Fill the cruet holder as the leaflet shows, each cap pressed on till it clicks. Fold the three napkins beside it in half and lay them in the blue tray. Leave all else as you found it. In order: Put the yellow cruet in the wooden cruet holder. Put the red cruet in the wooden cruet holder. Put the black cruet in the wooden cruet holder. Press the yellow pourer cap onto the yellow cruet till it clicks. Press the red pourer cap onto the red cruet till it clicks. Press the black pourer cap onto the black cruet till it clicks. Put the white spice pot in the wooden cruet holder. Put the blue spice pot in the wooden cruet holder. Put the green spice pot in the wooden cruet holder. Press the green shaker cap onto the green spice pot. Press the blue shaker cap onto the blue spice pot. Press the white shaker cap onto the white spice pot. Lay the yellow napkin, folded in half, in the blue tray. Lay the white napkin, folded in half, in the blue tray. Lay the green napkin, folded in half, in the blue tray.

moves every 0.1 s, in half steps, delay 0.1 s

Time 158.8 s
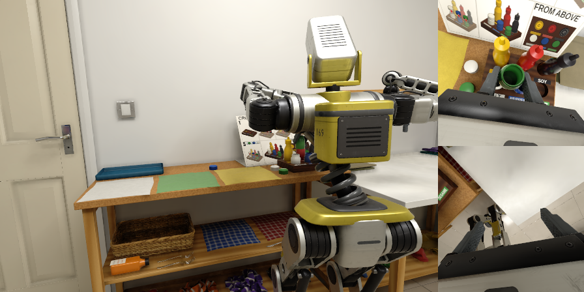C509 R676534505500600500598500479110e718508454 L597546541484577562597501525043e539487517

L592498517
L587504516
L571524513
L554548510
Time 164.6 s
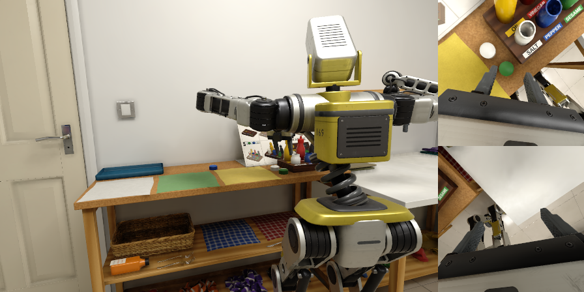C509 R676534505500600500598500479110e718508454 L568556518525592530577500437053e484494501

L487544498
L501550508
L507544510500500500500
L507530508
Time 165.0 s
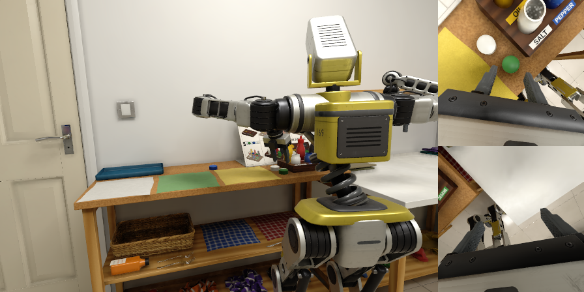C509 R676534505500600500598500479110e718508454 L566567519526593527572500431053e481501499

L503514503
L501504502
hold
hold
L503504501
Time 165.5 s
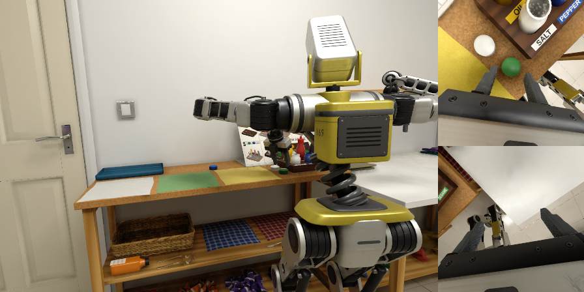C509 R676534505500600500598500479110e718508454 L566568519526593527572500431053e482503500

L505510503
L506518504
L506522506
L507524508
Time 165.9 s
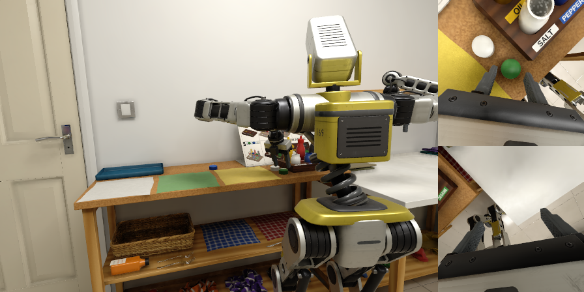C509 R676534505500600500598500479110e718508454 L567572520526593527572500431053e483505501

L507524508
L506522506500502500500
L506518504
L505512503
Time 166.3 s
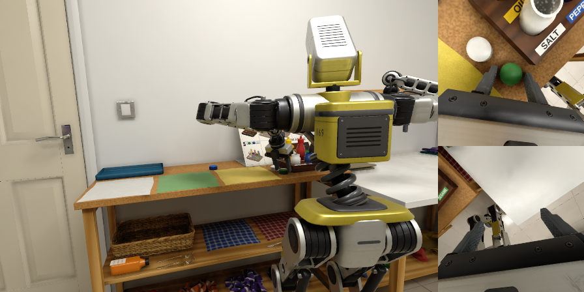C509 R676534505500600500598500479110e718508454 L569577521526593527572500430053e485507503

L503506503
L501504502
hold
L500500500
